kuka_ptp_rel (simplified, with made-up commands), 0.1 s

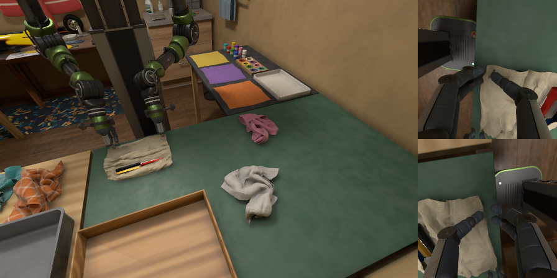R joints -26 -30 109 -23 -49 -141, 297 -145 29, -6 0 -100, -100 4 6, 12, tips 0 -15 146, 12 14 146, -12 14 147. L joints -44 -22 105 -30 -59 -124, 302 66 30, -5 0 -100, 100 3 -5, 12, tips 0 15 145, 12 -14 147, -12 -14 147. Torso joints 737. Base. Camera 986 84 600, -69 21 -70, 32 95 -4

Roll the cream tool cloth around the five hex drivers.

R: PTP_REL {A1 0.87, A2 -0.11, A3 -0.05, A4 0.18, A5 0.86, A6 -0.77}
R: GRIP(12.3)
L: GRIP(12.2)
